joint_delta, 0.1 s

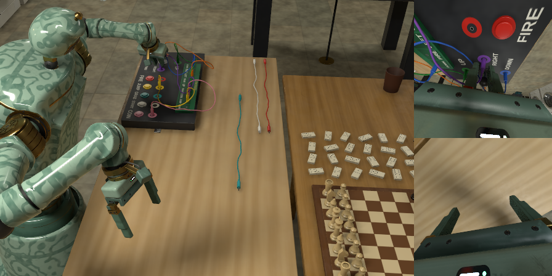R joints 134 82 -88 115 -137 128 -172, 489 -444 993, 32 -13 -94, -38 -92 -1, 110. L joints 133 109 -111 130 97 -122 135, 370 567 840, 14 49 -86, -96 26 0, 20. Torso joints 157. Base. Camera 693 -1248 1840, -5 80 -60, 100 7 1

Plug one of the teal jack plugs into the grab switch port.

R499500500500500499501500 L542506547498601457419537 B500500500
